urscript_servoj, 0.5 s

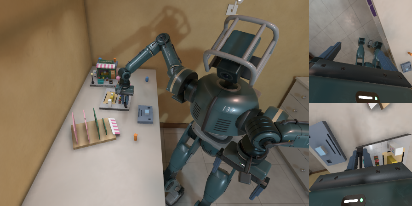R joints 53 130 -86 118 101 -57 -54, 145 -556 861, 0 1 -100, 65 -76 -1, 17. L joints -26 135 51 113 132 -87 52, 359 211 1110, 0 0 -100, 0 -100 0, 110. Torso joints 344. Base. Camera 777 227 1624, -61 -51 -60, -68 72 7
servoj([0.9166, 2.2639, -1.5089, 2.0656, 1.7574, -0.9915, -0.9491]) # right
rq_move(215) # right
servoj([-0.4566, 2.3509, 0.8929, 1.9805, 2.3022, -1.5206, 0.9065]) # left
rq_move(0) # left
set_torso([0.344])
set_base([0.000, 0.000, 0.0000])

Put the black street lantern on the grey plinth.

servoj([0.9289, 2.2445, -1.6208, 2.0023, 1.7415, -0.9144, -1.0716]) # right
rq_move(231) # right
